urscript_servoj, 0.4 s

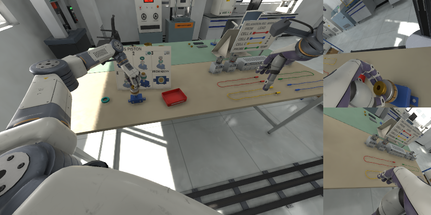R joints 88 41 -57 101 -117 99 -131, 594 -195 1138, 0 0 -100, 100 0 0, 96, tips 15 -12 123, 21 106 124, 4 106 125, -13 107 122, -28 104 102. L joints 90 53 -94 54 129 -95 -103, 571 402 946, 1 -1 -100, 24 97 0, 28, tips 15 -26 124, 24 -69 125, 6 -68 125, -10 -40 66, -21 -39 60. Torso joints 663. Head 22 49. Camera 123 29 1372, 61 25 -75, 37 -93 0
servoj([1.5321, 0.7210, -0.9910, 1.7591, -2.0477, 1.7349, -2.2931]) # right
rq_move(0) # right
set_thumb([0.015, -0.012, 0.123]) # right
set_index([0.021, 0.106, 0.124]) # right
set_middle([0.004, 0.106, 0.125]) # right
set_ring([-0.013, 0.107, 0.122]) # right
set_little([-0.028, 0.104, 0.102]) # right
servoj([1.5670, 0.9294, -1.6475, 0.9468, 2.2492, -1.6495, -1.8001]) # left
rq_move(181) # left
set_thumb([0.015, -0.026, 0.124]) # left
set_index([0.024, -0.069, 0.125]) # left
set_middle([0.006, -0.068, 0.125]) # left
set_ring([-0.010, -0.040, 0.066]) # left
set_little([-0.021, -0.039, 0.060]) # left
set_torso([0.663])
set_head([0.3829, 0.8516])

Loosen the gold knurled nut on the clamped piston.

servoj([1.5343, 0.7206, -0.9896, 1.7618, -2.0458, 1.7380, -2.2906]) # right
servoj([1.5726, 0.9436, -1.6527, 0.9703, 2.2476, -1.6299, -1.7634]) # left
rq_move(236) # left
set_thumb([0.019, -0.059, 0.110]) # left
set_index([0.022, -0.053, 0.120]) # left
set_middle([0.005, -0.051, 0.118]) # left
set_ring([-0.010, -0.040, 0.063]) # left
set_little([-0.021, -0.039, 0.057]) # left
